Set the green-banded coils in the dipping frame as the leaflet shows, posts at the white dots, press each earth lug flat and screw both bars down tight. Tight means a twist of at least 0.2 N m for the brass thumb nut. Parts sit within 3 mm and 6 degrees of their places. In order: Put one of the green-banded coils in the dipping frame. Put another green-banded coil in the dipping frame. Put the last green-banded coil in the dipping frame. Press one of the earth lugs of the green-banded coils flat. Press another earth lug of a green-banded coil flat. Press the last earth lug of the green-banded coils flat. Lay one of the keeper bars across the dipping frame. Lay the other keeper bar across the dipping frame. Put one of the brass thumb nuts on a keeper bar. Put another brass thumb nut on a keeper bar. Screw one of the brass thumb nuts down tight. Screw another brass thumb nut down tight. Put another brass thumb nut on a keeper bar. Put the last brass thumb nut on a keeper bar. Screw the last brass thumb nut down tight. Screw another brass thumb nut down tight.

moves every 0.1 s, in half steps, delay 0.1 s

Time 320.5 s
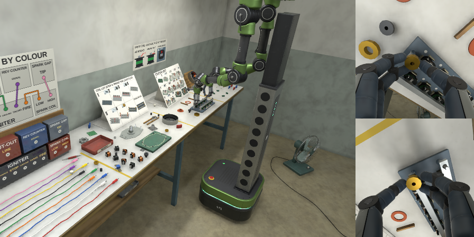C527 R586715801501600499558499419020t500478646i512518647m488513647e675629769 L557715753499600499496501600017t500515645i512478646m488484646e612629675

R501498502502658499500t500509497i500495498m500495497 L501498502502658499500
R503498501502662499500t500512496i500492498m500493497 L499496503502662499500
R504498500501664497500 L499496503502664499500
R504498499501662497500t500510497i500496499m500492497 L497496503500664500500
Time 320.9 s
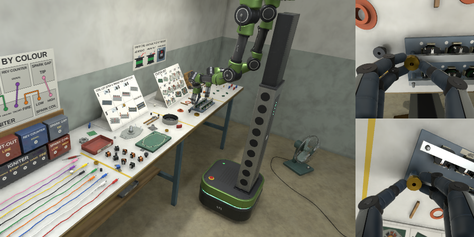C527 R586715801499600499482499402018t500479646i512515646m488513647e663629772 L558715752499600500569501572016t500514645i512478646m488484647e604629683

R504498499500662496500 L498496505499664498500
R505498496500662496500 L498496505497664499500
R505498496499662496500 L498496507497664499500
R505498496497662499500 L499496509497664499500
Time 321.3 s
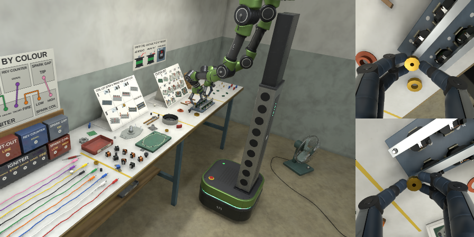C527 R586715801499600500413499451017t500480646i512514646m488514647e649627775 L558715751498600501600502493016t500515645i512479646m488484647e595626693

R505498496497662499500 L501496508497664499500
R505498496497662499500 L502496510498664501500
R502498495496662500500 L504496509498664501500
R502498495496662500500 L505496509498664501500
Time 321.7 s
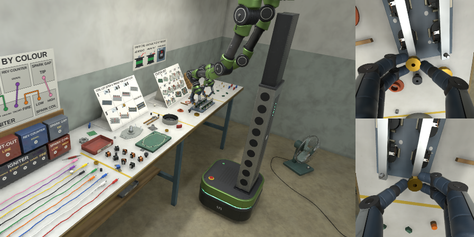C527 R586715801499600502406499534017t500481645i512514646m488515647e645625779 L557715751499600501559502420017t500517645i512481646m488485646e594625700

R502498495496664501500 L505496507498664501500
R502498495496664501500 L507498506497664503500
R500498496499664503500 L507498506497664503500
R500498496499664503500t500506498i500495498m500488496 L506498504500666504500
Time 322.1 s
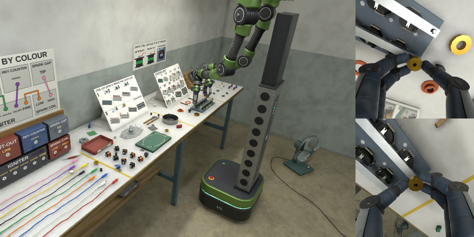C527 R586715801501600501465499594016t500482645i512515646m488516647e651627780 L556715752501600502477502403017t500519646i512483646m488487646e599626698

R500498496499664503500 L506498504500666504500
R500498496498664505500 L505498502500666504500
R500498496500664504500 L505498502500664504500
R501498497500660504500 L505498502501658504500t500488496m500502499
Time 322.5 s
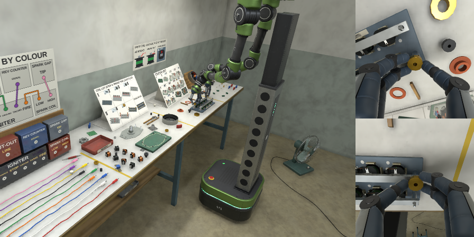C527 R586716801502600501549498587017t500482645i512516646m488516647e663629774 L556715752501600501411501455017t500519646i512483645m488488646e606629687

R501498497500646504500 L503498503501646504500
R501498497502634506500 L503498503503632503500
R499498498502618506500 L503498501503618503500i500502499
R499496496502604506500 L503498501503602503500
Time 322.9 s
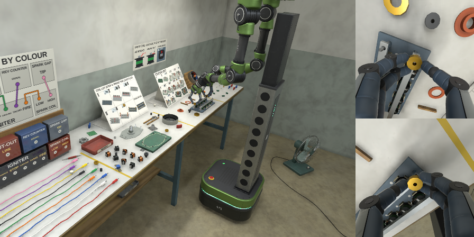C527 R586716802503600499597498525017t500481645i512516646m488514647e673629768 L557715753501600499406501533016t500518646i512482646m488487646e611629676

R497496497502578506500 L503498501504578505500
R497496497502548506500 L501498502503548503500
Lt500491497i500505498m500505498
hold
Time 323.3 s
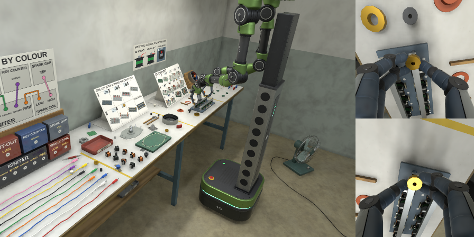C527 R586716801501600499597499476017t500480645i512515645m488514647e677629767 L557715753499600500432500574016t500516645i512480646m488486646e614629673

hold
hold
L502498499503500501500
hold
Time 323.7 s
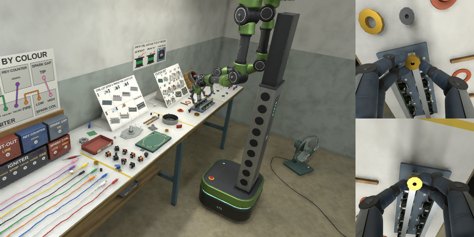C527 R586716801501600499597499474017t500481645i512515645m488514647e678629767 L557715753500600500434500575016t500515645i512479646m488486646e614629673

Lt500493498i500507498
hold
Rt500504499i500497499m500495498 Lt500496499i500504499m500503499
Rt500501500i500499500m500499500 Lt500500499i500500501m500500501
R499496498501484502500t500498500i500501500m500501500 L502496499499482498500t500501500i500498500m500498500
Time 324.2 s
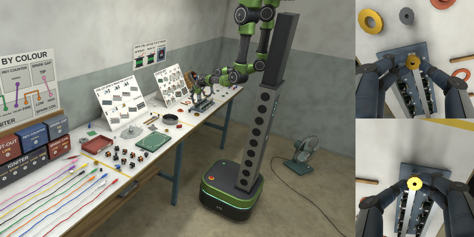C527 R586716801501600499597499474018t500480646i512516646m488514647e678629767 L557715753499600501434499575017t500516645i512479646m488485647e614629672

R499496498500454500500t500497500i500503500m500503500 L501498497499454498500t500503500i500497500m500497500
R499496498501426502500t500496500i500504500m500504500 L501496497499428498500t500504500i500496500m500496500
R499496498501404502500t500493500i500508500m500511500 L501498497500404500500t500509500i500493500m500491500
R499496498501382502500t500496500 L499498498501382502500t500508500i500495500m500492500
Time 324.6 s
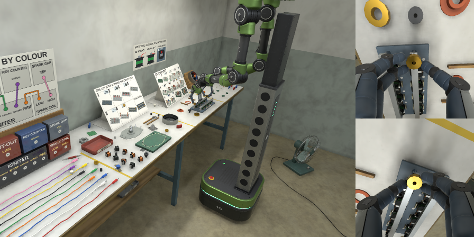C527 R586715801501600500600498498025t500476646i512520646m488518647e677629767 L557715753501600500418500557024t500520645i512475646m488482647e613629673

R497496499499364503500 L499498498501362502500i500499500
R497496499499348503500 L498496501501348502500i500502500m500497500
R497496499497340503500i500501501 L498496501501342502500
R499496498497338503500 L500496500501338502500
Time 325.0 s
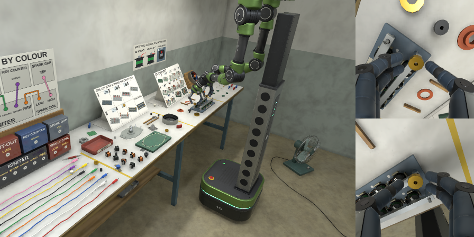C527 R586715801501600501577498564035t500473646i512525646m488526647e670629770 L557715752501600501401501489036t500527646i512473646m488475647e610629679

R501496497498338501500m500500499 L501498497498336501500
R504496499497338499500 L503498497497336499500
R504496499499336498500 L503496497499336496500
R504498499499336498500 L503496497499338496500
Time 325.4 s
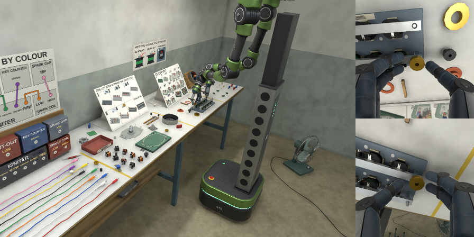C527 R586715801499600501501499600035t500473646i512526647m488526646e658628777 L557715753499600502444501417036t500527646i512474646m488474647e604628692

R504498499499336498500 L503496497499338496500
R504498500500338496500 L505498496499338496500
R504496500500338496500 L505498496500336496500
R504496500503338497500 L506498498500336496500
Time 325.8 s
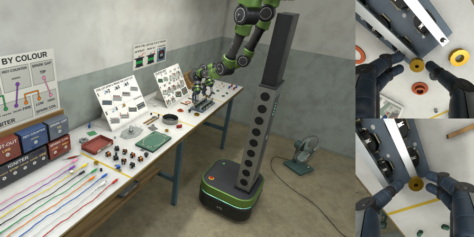C527 R586715801498600500424499565035t500473646i512526647m488526646e648626780 L557715753498600501527502404036t500527646i512474646m488474647e596625701

R504498500501336497500 L504496499502336495500
R503498501501336497500 L504496499502336495500
R503498501501336497500 L504498499502336495500
R502498499504336499500 L504498500502336495500
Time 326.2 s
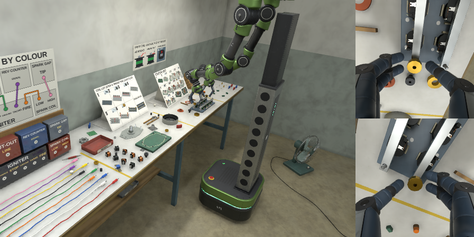C527 R586715801499600499401499483035t500473646i512526647m488526646e646626778 L557715753498600501591502459036t500527646i512474646m488474647e593625699

R503498501504336499500 L504498500502336495500
R501498502503336501500 L503498501503336497500
R501496502503336501500 L503498501504336499500
R500498500503336501500 L503498501504336499500
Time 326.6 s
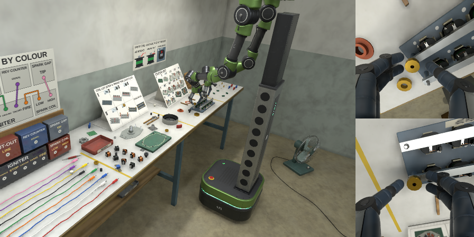C527 R586715801500600499459499409036t500473646i512526647m488526646e658628772 L557715753499600500585501553036t500527646i512474646m488474647e601628687

R500498500503338501500 L503498501504338499500
R499498498501342502500 L500496500504342499500
R500498500501350504500 L498498501503350501500
R500498500501364504500 L498498501503364503500
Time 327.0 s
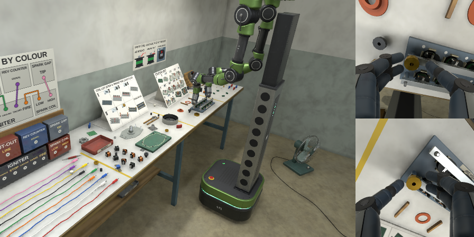C527 R586715801502600499533498406036t500473646i512526647m488526646e669629771 L557715753501600499525501597036t500527646i512474646m488474647e608629679

R498498501500380506500 L499500503503380503500
R497500499500394506500 L499500503504394505500
R498498501500420506500 L499498503505420502500
hold
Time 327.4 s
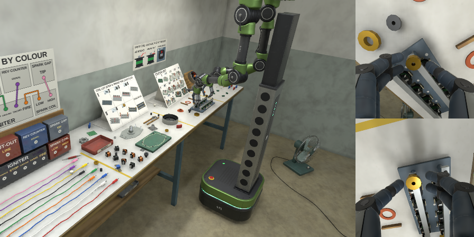C527 R586715801501600499586498449036t500473646i512526647m488526646e677629768 L557715753500600499457501590036t500527646i512474646m488474647e614629673

R499498503501478504500 L501498502503478503500
L503498501501492502500
hold
hold
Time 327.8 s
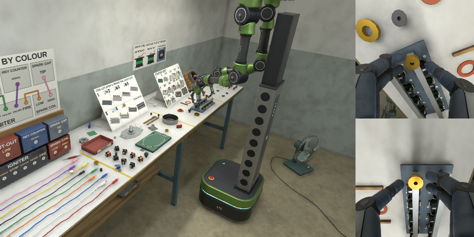C527 R585715801500600500591500458036t500473646i512526647m488526646e678629768 L557715753500600501448499586036t500527646i512474646m488474647e614629672

hold
Rt500502500i500498500m500499500 Lt500498500m500502500
R502498499500502500500t500505500i500494500m500495500 L501500497500502500500t500495500i500504501m500505500
Rt500505500 Lt500495500m500505500
Rt500505500i500494500m500496500 Lt500495500i500504500m500505500
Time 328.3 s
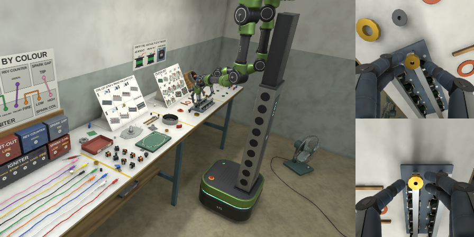C527 R585715802500600500590500457028t500477646i512522647m488522646e678629768 L557715753500600500449499586029t500523646i512476647m488478647e614629672

R501500497500502500500t500505500i500494500m500496500 L502498499500502500500t500495500i500506500m500505500
R501500497500506500500t500505500i500494500m500496500 L502498499500506500500t500495500i500506500m500505500
R502500499500526500500t500505500i500499500m500496501 L500498500500526500500t500495500i500501500m500505500
R502500499500552500500t500500499m500496500 L500500500500552500500t500495500i500500499m500505500
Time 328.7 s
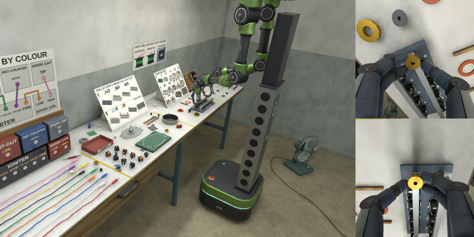C527 R585715801500600500590500455020t500481646i512518647m488519646e678629768 L557715753500600500450500587020t500518646i512479647m488483647e614629672

R502500499500580500500t500500499m500495500 L500500500500580500500t500499500m500505500
R502500499502600499500m500494499 L502500499501600502500t500498499i500506499m500502499
R503498501502616499500t500501500m500495500 L503498501503618501500t500494497i500509498m500504498
R503498501502634499500t500501500m500498500 L501498502503634501500t500491496i500510497m500505497
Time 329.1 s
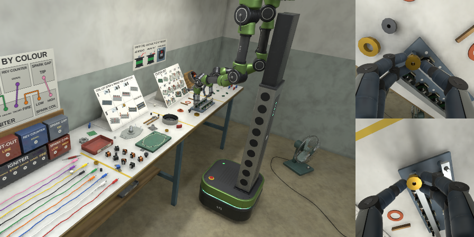C527 R586716801501600499565499424019t500479646i512518647m488514647e676629769 L557715752500600499488501599017t500517646i512479647m488486647e613629674

R503498501503648501500t500504499i500496499m500498499 L501498504502648499500i500509498
R503498501503658501500t500508497i500494498m500496498 L500498504502658499500
R503498501502662499500t500511496i500492497m500494497 L500496504502662499500
R504498500501664497500i500495498m500495498 L499496503502664499500
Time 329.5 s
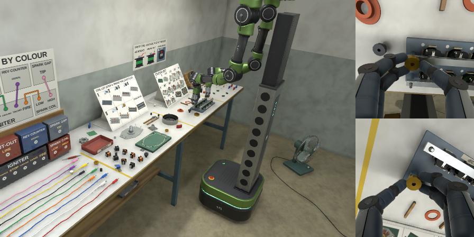C527 R586716801499600499493499400018t500479646i512515646m488513647e666629771 L558716752499600499561501579016t500515644i512479647m488485646e607629681

R504498499501664497500 L500496504502664499500
R506498498500662496500 L500496504499664498500
R505498496499662496500m500494498 L498496507497664499500
R505498496497662497500 L498496507497664499500
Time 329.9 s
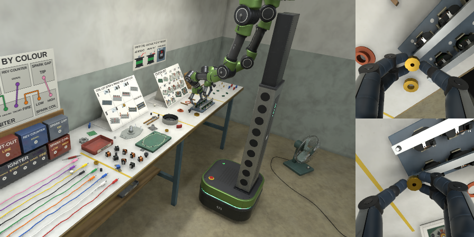C527 R586716802499600501419499442017t500480645i512515646m488514646e652627774 L558716751498600501600502504016t500515645i512480647m488485646e597627691

R505498496497662499500 L501496508497664499500
R505498496497662499500 L501496508497664499500
R502498495497662499500m500492497 L503496507498664501500
R502498495496662500500 L503496507498664501500
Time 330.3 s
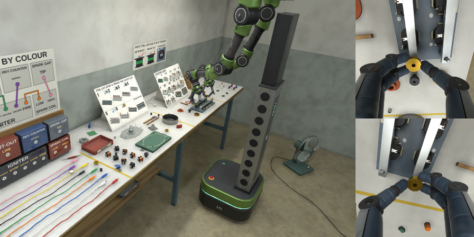C527 R586716801499600502403499524017t500481645i512515646m488515647e645625778 L557716751499600502568502427016t500517645i512483647m488485646e593625700

R502498495496664501500 L505496507498664501500
R502498495496664501500t500507498m500490496 L505496507497664503500
R500498496497664503500 L507496506497664503500i500504498m500504499
R500498496497664503500 L506496504498666505500
